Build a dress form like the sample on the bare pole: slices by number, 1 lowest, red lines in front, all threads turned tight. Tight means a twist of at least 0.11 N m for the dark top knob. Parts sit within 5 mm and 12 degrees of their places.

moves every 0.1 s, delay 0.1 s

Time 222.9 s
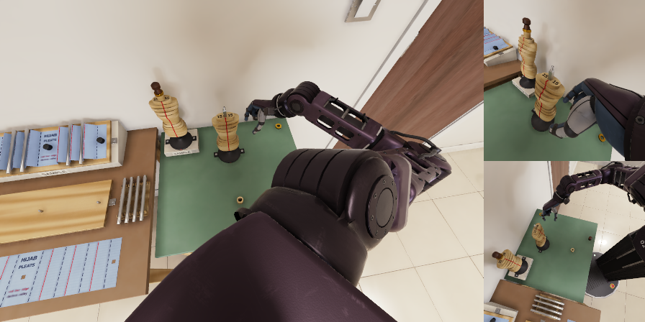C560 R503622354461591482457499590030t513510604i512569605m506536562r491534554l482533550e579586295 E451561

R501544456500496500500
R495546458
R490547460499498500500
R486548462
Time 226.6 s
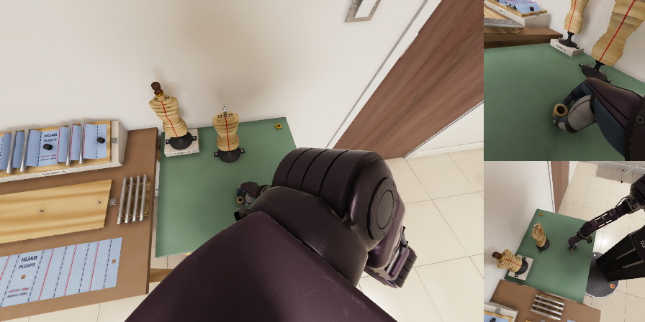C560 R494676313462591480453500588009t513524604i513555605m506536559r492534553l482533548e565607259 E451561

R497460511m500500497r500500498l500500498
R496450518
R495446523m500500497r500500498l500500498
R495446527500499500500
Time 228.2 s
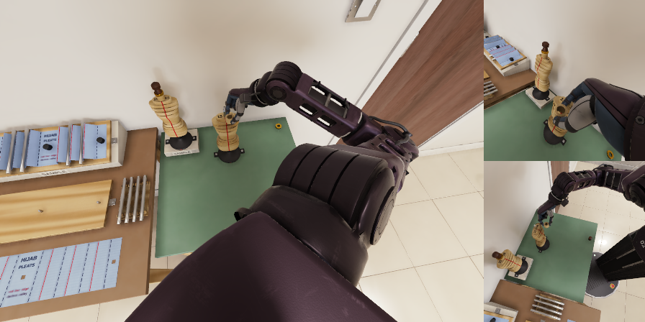C560 R485604356463591480452500588010t513524604i513555605m506538552r492536547l482535543e569583315 E451561

R489502531
R493506519
hold
hold
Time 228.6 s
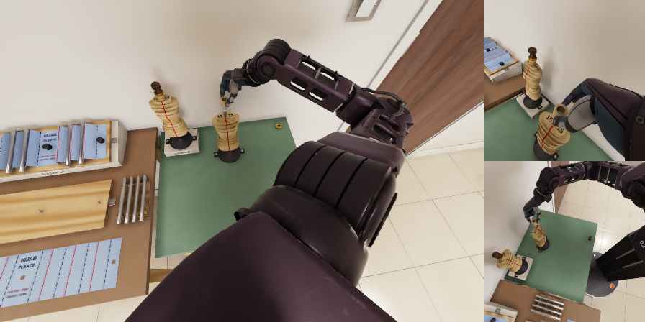C560 R482604367463591479453501588010t513524604i513555605m506538552r492536547l482535543e566578321 E451561

hold
R499500499
hold
R499502499
R499506499
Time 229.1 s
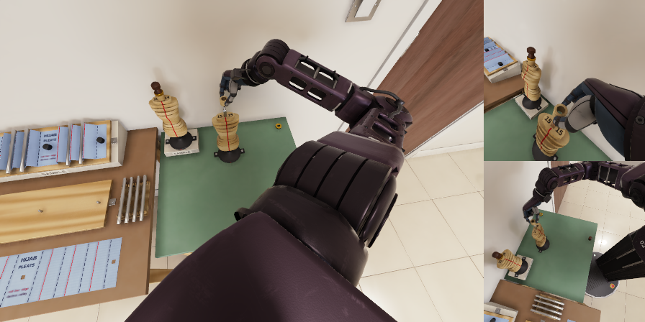C560 R482604367463591480453500588010t513524604i513555605m506538552r492536547l482535543e566579321 E451561

R498509498
R498510499
R499511499
R499512499
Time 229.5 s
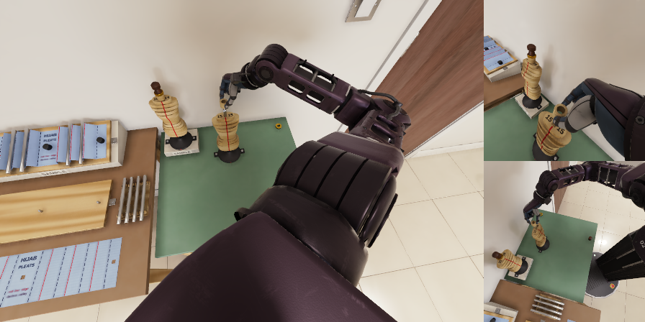C560 R482607367463591480453500588010t513524604i513555605m506538552r492536547l482535543e566580321 E451561

R500514499
R499515500
R499517499
R499516499
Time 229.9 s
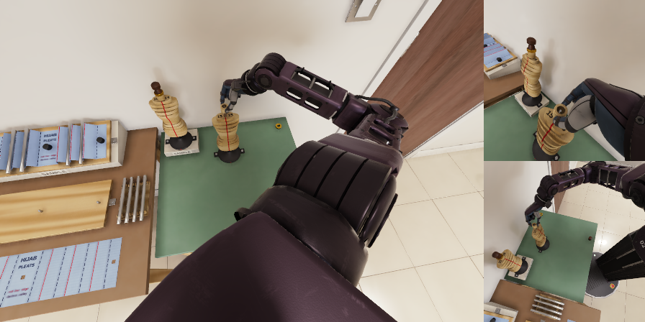C560 R482613367463591480453500588010t513524604i513555605m506538552r492536547l482535543e566583319 E451561

R499513499
hold
hold
hold
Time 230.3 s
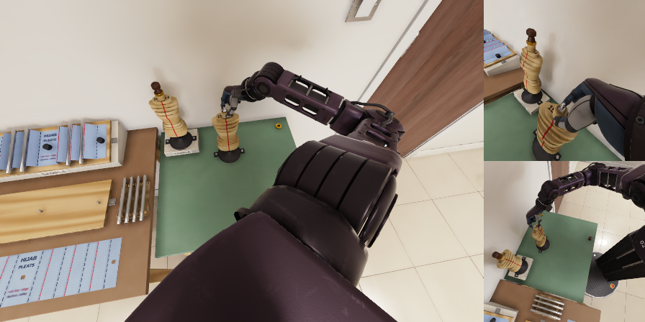C560 R482618367463591480453500588010t513524604i513555605m506538552r492536547l482535543e565584318 E451561

hold
Rt500510498i501492499m500500501
Rt500496501i500508502m500499503r500500501
Rt500479502i499521502m500499505r500498502l500500501
Rt500471500i499532498m499498507r500499504l501498504
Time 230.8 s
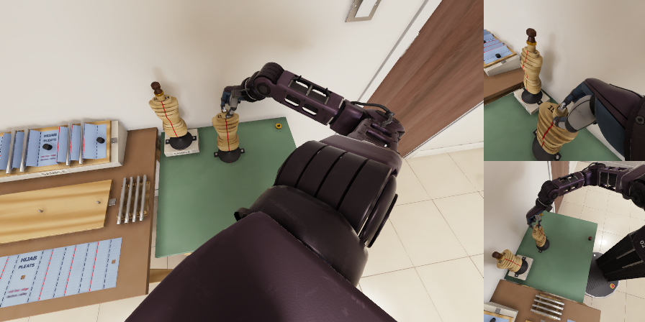C560 R482617367463591480453500588011t512523605i512556606m506538553r492536547l482535543e565584318 E451561

Rt501474499i501526497m499500505r500499507l500499505
Rt500482497m500500505l500499503
hold
Rm500500502l500500501
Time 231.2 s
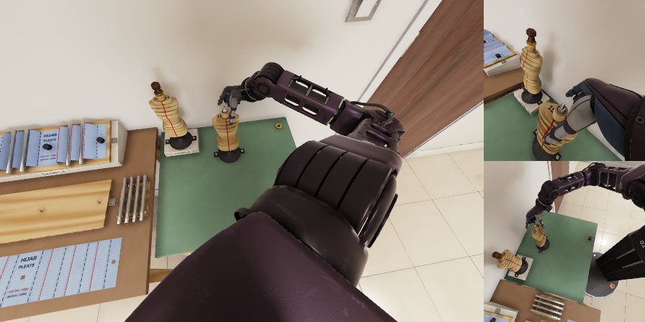C560 R482618367463591480453500588057t513493604i513587605m505537561r492534554l482534547e565584318 E451561

R500499500t500505501i499495501r500500501l501499503
R504495502t500510498i499489495
R510491505500501500500t500514493i499488491
R522495512500502499500t500512488i500491489
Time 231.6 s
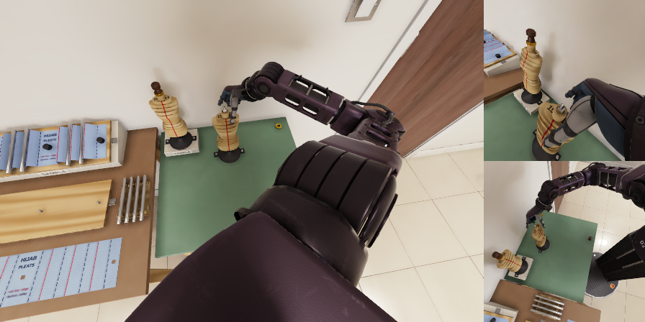C560 R483616367463591480453500588047t513498604i512577605m505537562r492534555l482533550e566583318 E451561

R533505518500505499500t500509491i500496493
R541522523501511499500t500504499i501497500m500500499r500500499
R542537524501516498500t500500498i500497496m500500501r500499500
R541547524501521497500t500501498i500500499m500500501
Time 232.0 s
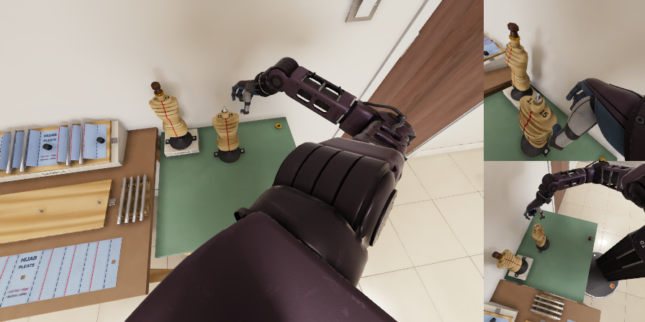C560 R495620375462591484461500592033t513508595i513571596m505537562r492534555l482533550e570586312 E451561

R538552523501523496500t500504497i500497499m500500499r500500499l500500499
R536554523501525496500t500500499i500500498m501500500r499500500l500500501
R535554522501525496500t500500499i500500499m500500499l500500501
R535554522501526496500t500503499i500498499r500500499l500500499
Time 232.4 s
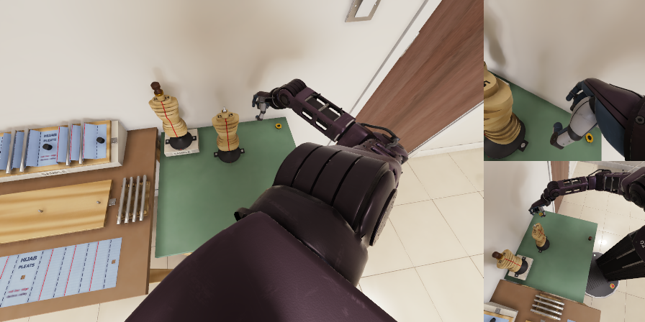C560 R510640384462593496490501599030t513510593i513568593m505537562r492534555l482533550e566596306 E451561

R536554523501526496500t500500499i500501500m500500501r501500500l500500499
R536552524500526496500t500503500i501497499m500500499r500500499
R536550525500526497500t500505499i501494498m500500497r500500498l500500498
R534547525500526497500t500498499i500501498m500500501r500500501l500500501
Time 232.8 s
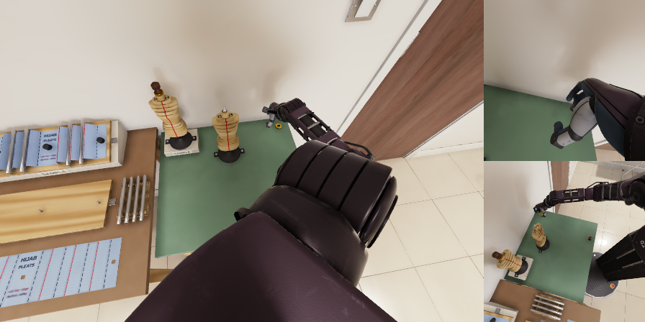C560 R523657392466594506519501598029t513511592i513568593m505537562r492534555l482533549e558603305 E451561

R532543524500524497500m500500501
R524533518500519497500m500500502
R516522512500513498500i500502500
R507510506500507499500
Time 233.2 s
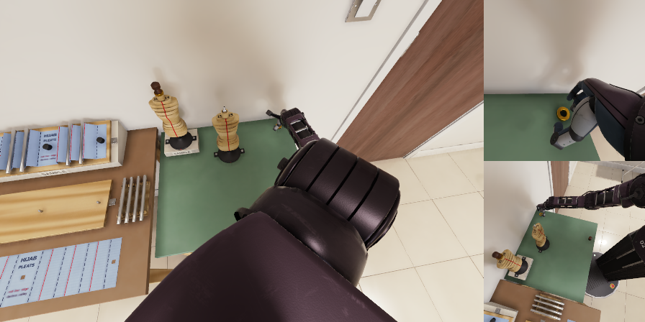C560 R537675402473595515549500587031t513509591i513569591m505537562r492533556l482533550e542607313 E451561

hold
hold
hold
hold
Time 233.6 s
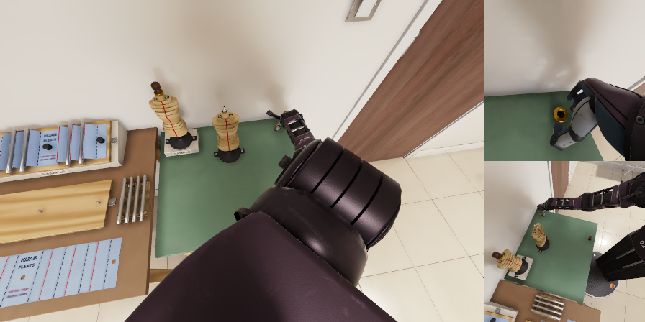C560 R538677403474595516553500585031t513509591i513569591m505537562r492534556l482533550e540607314 E451561

hold
hold
hold
R499498499
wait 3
R500507499t500504500i500496501
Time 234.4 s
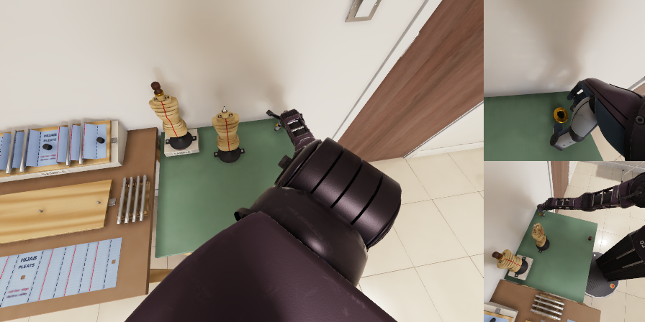C560 R538677403474595516553500585031t513509591i513569591m505537562r492534556l482533550e540607314 E451561

R500514498t500502500i500498500
R499515499t500505499i500495499m500500498r500500498l500500498
R499511499t500502500i500499500m500500501r499500500l501500500
Rt500504499i500496499m500500499r500500499l500500499
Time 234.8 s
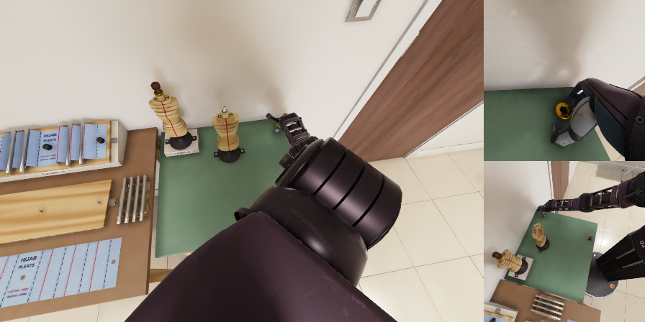C560 R538682403474595516553500585025t513513590i513565591m505537561r492533555l482533549e537606318 E451561

Rt501500500i500500501m500500501r500500501l500500501
hold
hold
Rt501511501i501489501
Rt501511500
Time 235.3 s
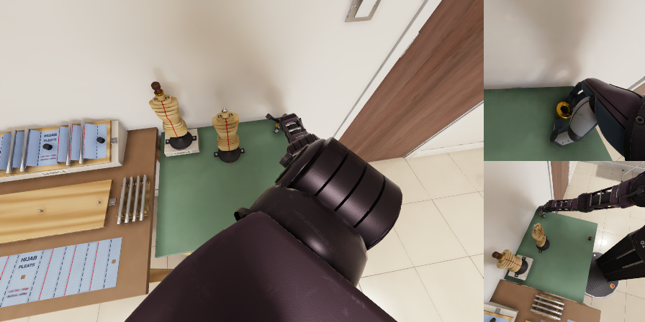C560 R538682403474595516553500585024t514513590i514564591m505537562r492533555l482533550e536606318 E451561

hold
Rt500502500i500500499
Rt499498499i501497498m500500499r500500499l500500499
Rt499501498i501494497m500500497r500500497l501500498
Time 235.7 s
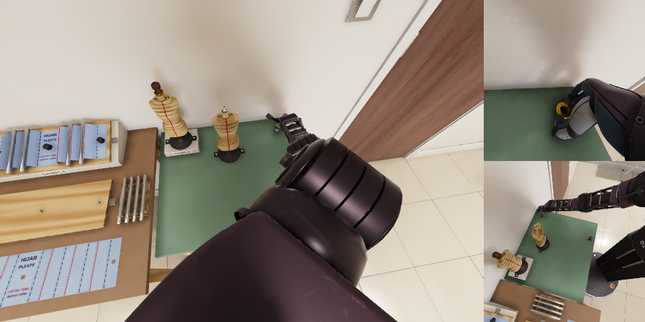C560 R538682403474595516553500585014t515520591i514558591m505537562r492533555l482533550e536606318 E451561

Rt499503498i501491496
Ri501493497m500500497l501501498
R499497498t500507498i501491497m500500497r500500498l501500498
R498490498500499500500r500500498
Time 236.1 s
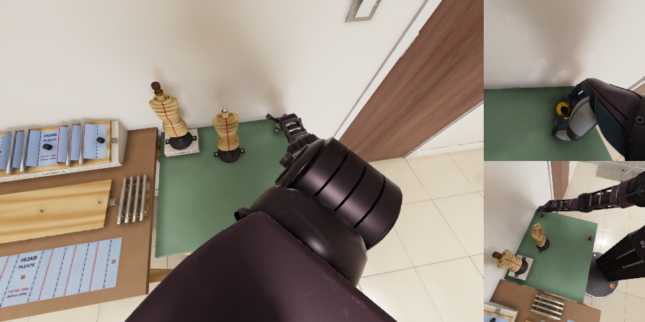C560 R538682403474595516553500585014t514520590i514556591m505537558r492533553l483533547e536606318 E451561

R494476496500497500500t500505499i501492498m500500497r500500498l500500498
R487461492501494500500t500502499i501494498r500500498l500500498
R478450486501490500500i501494498m500500498r500500498
R471446481500486500500i501493498m500500498r500501498l500501498e535495478
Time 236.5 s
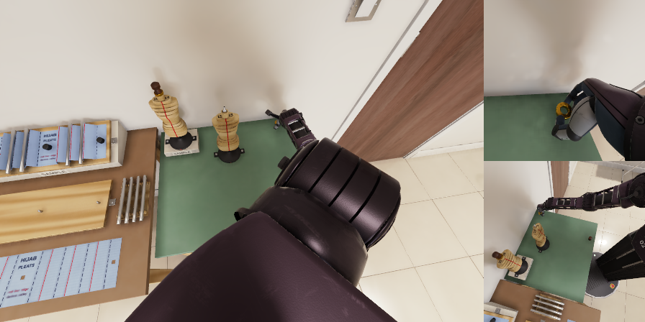C560 R534670401473595515547500588014t515520591i514556592m505537555r492533550l482533545e546608309 E451561

R466446478499483500500t499504498i501492497e533490485
R464448478499482500500t500505498m500501498e529486492
R462448477500481501500i502491496r499501499l500501499e525485497
R462448477500480501500t500506497i502490496
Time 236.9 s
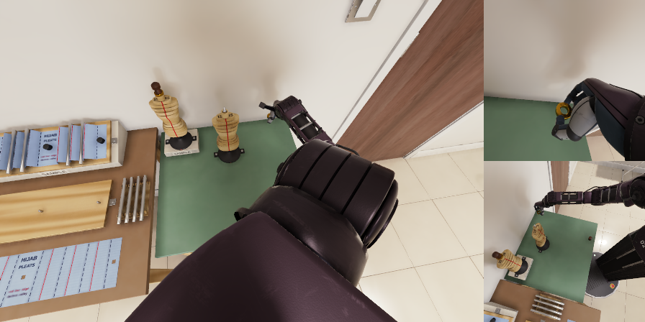C560 R521650392471595508526500596014t514520591i514556592m505538553r492534549l482534544e557604304 E451561

R462449476500479501500r500501499
R463448477499479500500r500501499
R463447477499478500500
R464447477499478500500
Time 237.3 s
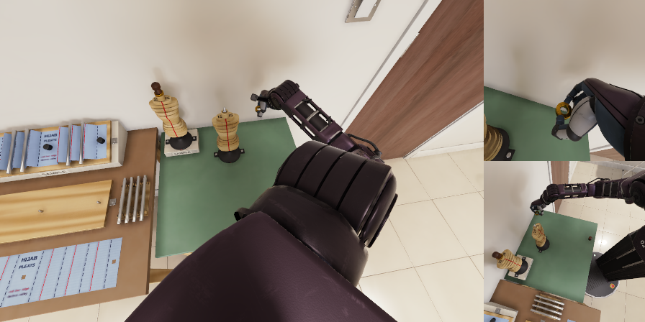C560 R507630383470595500500500600014t515520591i515556592m505538553r492535547l482535543e563597307 E451561

R463450477500478501500
R461451476500477501500e505473524
R458459475500477501500e505465528
R456472473499478500500e500466529
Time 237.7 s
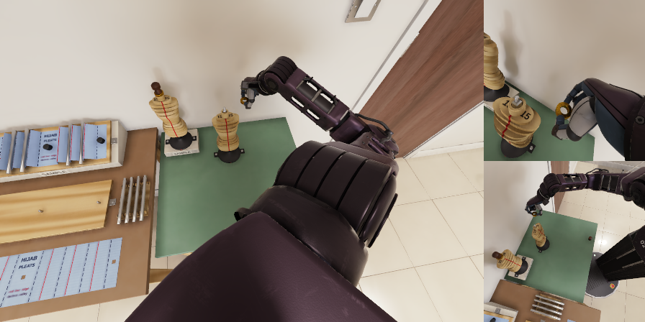C560 R495614375470595493475500597014t515521591i515556592m505538553r492536547l482535543e565591313 E451561

R460485477499482500500e494477523
R469495484500487501500e492490515
R481500491500492501500
R491501495
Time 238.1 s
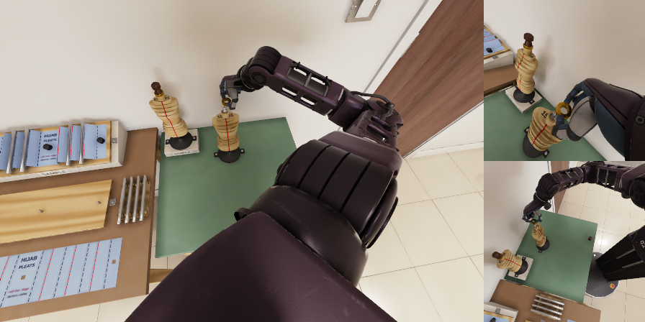C560 R481609367473595486454500589014t515521591i515556592m505538553r492536547l482535543e564581323 E451561

Rt500503498i501492497r500501499
Rt500501499i501495498r500501500
Rm500500501
Rr500500501l500500501
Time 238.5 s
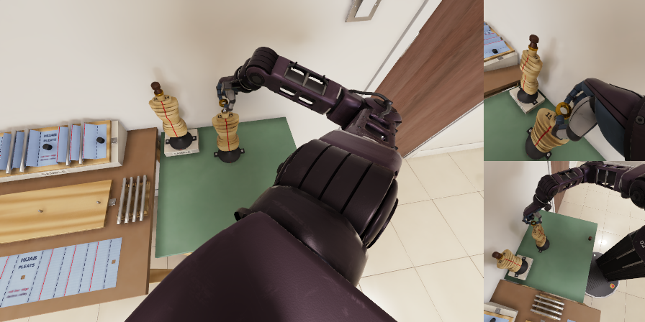C560 R480609366473595485453500588014t515520591i515556592m505538553r492536547l482535543e563581323 E451561

Ri500495498r500499501
R499500500
R499504500
R499507500
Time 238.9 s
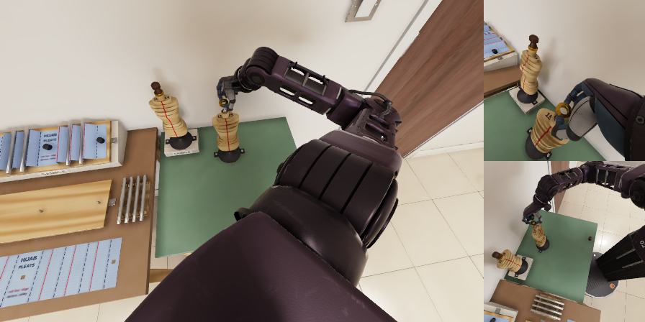C560 R480610367473595485453500588014t515520591i514556592m505538554r492535548l482535544e563581323 E451561

R499510500
R500510499
R500510499
R499511499
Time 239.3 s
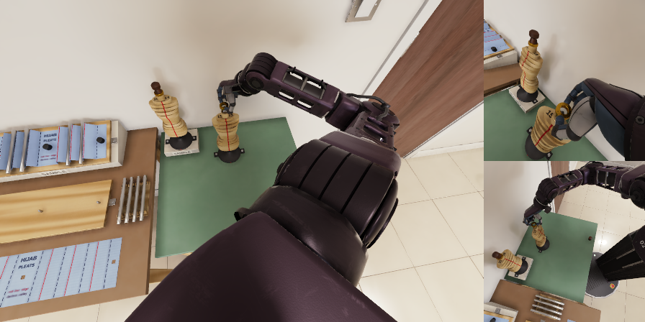C560 R481614367473595485453500588014t515520591i514556592m505538554r492535548l482535544e563583322 E451561

R499511500
R499510499
hold
Rt499502499i501494498m500500501
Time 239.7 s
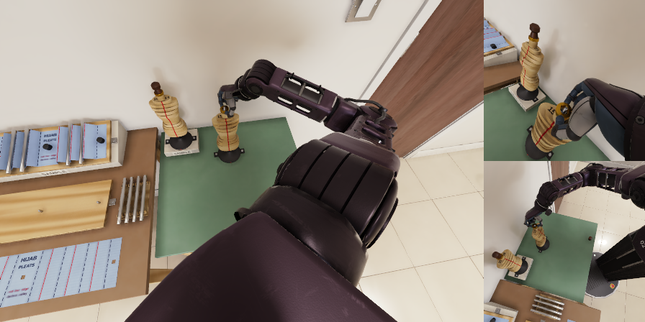C560 R480617367473595485453500588014t515520591i514556592m505538554r492535548l482535544e563585321 E451561

R499500500i501495498
hold
hold
Rt499501499i500497499
